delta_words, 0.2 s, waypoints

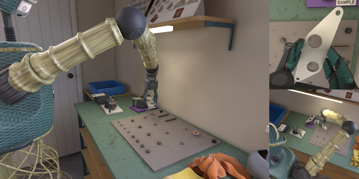R 106 358 1060, -3 100 4, 98 2 18, 58. Base. Camera 499, 0 26 97, 100 0 0

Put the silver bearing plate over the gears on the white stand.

R left 46 up 4 away 29 tipaway 0 close 9
